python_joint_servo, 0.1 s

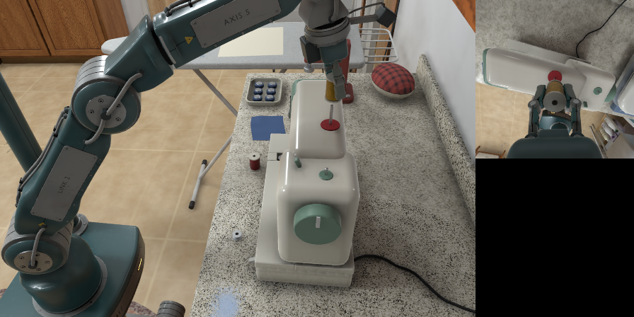R joints -20 31 42 0 95 0, 579 209 362, 20 7 -98, 34 -94 0, 28. Camera 543 -401 736, -18 73 -66, 98 17 -8
arm.servo_j([-0.356, 0.545, 0.732, -0.001, 1.650, 0.006])
arm.gripper.move(0.028)

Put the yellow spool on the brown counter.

arm.servo_j([-0.356, 0.547, 0.727, -0.001, 1.653, 0.006])
arm.gripper.move(0.000)
